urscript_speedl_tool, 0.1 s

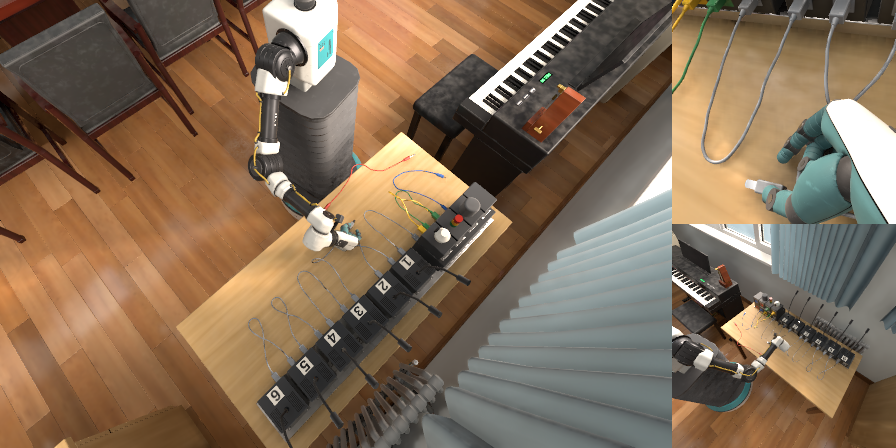R 64 1174 416, 23 67 71, 78 32 -55, 13, tips 15 27 124, 15 67 125, 7 44 75, -10 40 66, -21 39 60. Base. Camera 1199, 0 94 35, 100 0 0

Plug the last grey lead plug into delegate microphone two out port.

speedl(in_tool([-0.008, 0.001, 0.004, 0.00, 0.00, 0.00]), a=5)
rq_move(220)
set_thumb([0.000, 0.000, 0.000])
set_index([0.000, 0.000, 0.000])
set_middle([0.000, 0.000, 0.000])
set_ring([0.000, 0.000, 0.000])
set_little([0.000, 0.000, 0.000])
set_base([0.000, 0.000, 0.00])
